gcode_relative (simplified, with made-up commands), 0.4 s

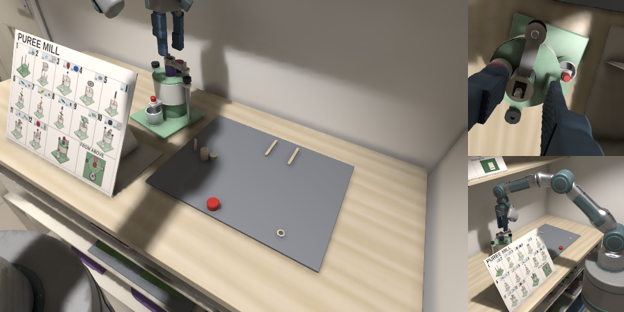R 656 236 231, -3 2 -100, -100 8 3, 39. Base. Camera 113 -322 546, 64 36 -68, 54 -84 6

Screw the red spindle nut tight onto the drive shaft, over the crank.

G91 G1 X-50.4 Y-73.1 Z5.2 A-0.3 B-0.6 C7.5 S39.0
